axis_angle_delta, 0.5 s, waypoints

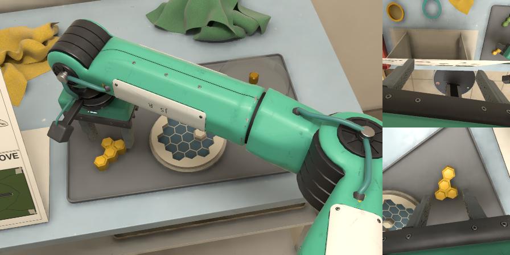R 622 -54 45, -1 -1 -100, 23 97 -1, 57. L 619 219 333, 0 0 -100, 0 -100 0, 110. Camera 202 -207 701, 55 2 -83, -1 -100 -3

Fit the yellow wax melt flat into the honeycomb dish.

right position: 0.0 0.0 -1.9; rotation: -0.19 -0.95 0.26 0.1
left position: 0.0 0.0 0.0; rotation: 0.45 -0.89 0.00 0.1
